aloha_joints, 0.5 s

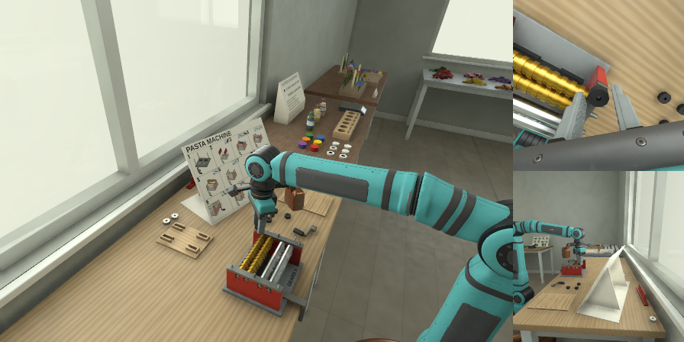R joints 7 -4 102 0 81 129, 615 -70 114, 1 0 -100, 69 -72 1, 34. Base. Camera 358 576 740, 34 -78 -53, -90 -43 6
[0.126, -0.067, 1.787, 0.001, 1.411, 2.251, 0.31, 0.000, 0.000, 0.000]

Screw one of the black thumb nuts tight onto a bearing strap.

[0.124, -0.068, 1.789, -0.002, 1.407, 1.076, 0.31, 0.000, 0.000, 0.000]
